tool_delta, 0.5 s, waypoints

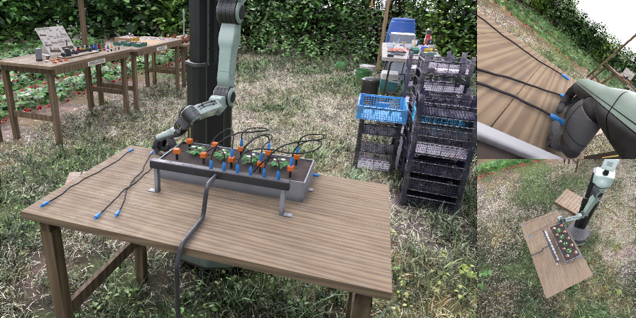R -324 748 1822, -5 100 2, -91 -5 42, 10, tips 23 36 128, 23 77 130, 8 52 89, -13 49 80. Base. Camera 1507, 1 38 93, 100 -3 0

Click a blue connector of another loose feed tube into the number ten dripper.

R500500504500500500494t500504500i501496500m499500500r500500500 B500500500
